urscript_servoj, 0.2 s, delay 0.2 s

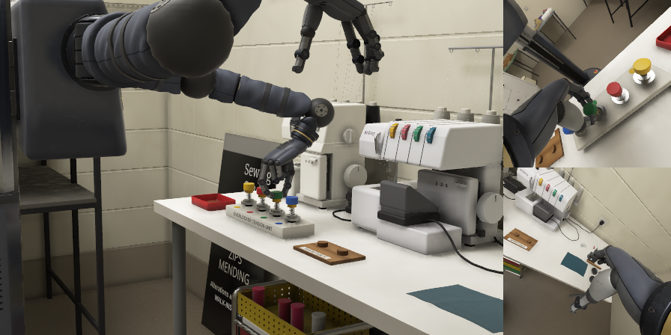R joints 89 91 -49 129 92 -92 39, 381 -363 1138, 0 0 -100, 100 0 0, 96, tips 15 -12 123, 21 106 124, 4 106 125, -13 107 122, -28 104 102. L joints 82 12 -103 39 111 -109 -157, 566 179 831, 0 0 -100, 100 -7 0, 22, tips 15 -28 124, 23 -65 125, 6 -65 125, -10 -43 56, -22 -42 51. Torso joints 657. Base. Camera -169 -1252 1134, 42 90 -15, 91 -42 1
servoj([1.5544, 1.5875, -0.8544, 2.2581, 1.6129, -1.6076, 0.6756]) # right
rq_move(0) # right
set_thumb([0.015, -0.012, 0.123]) # right
set_index([0.021, 0.106, 0.124]) # right
set_middle([0.004, 0.106, 0.125]) # right
set_ring([-0.013, 0.107, 0.122]) # right
set_little([-0.028, 0.104, 0.102]) # right
servoj([1.4278, 0.2109, -1.7974, 0.6813, 1.9336, -1.8981, -2.7350]) # left
rq_move(197) # left
set_thumb([0.015, -0.028, 0.124]) # left
set_index([0.023, -0.065, 0.125]) # left
set_middle([0.006, -0.065, 0.125]) # left
set_ring([-0.010, -0.043, 0.056]) # left
set_little([-0.022, -0.042, 0.051]) # left
set_torso([0.657])
set_base([0.000, 0.000, 0.0000])

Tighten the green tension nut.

servoj([1.5550, 1.5859, -0.8537, 2.2590, 1.6127, -1.6093, 0.6775]) # right
servoj([1.4093, 0.2605, -1.7331, 0.6883, 1.9922, -1.8595, -2.5388]) # left
rq_move(179) # left
set_thumb([0.015, -0.024, 0.124]) # left
set_index([0.024, -0.069, 0.125]) # left
set_middle([0.006, -0.069, 0.125]) # left
set_ring([-0.010, -0.044, 0.056]) # left
set_base([0.000, 0.000, -0.0004])
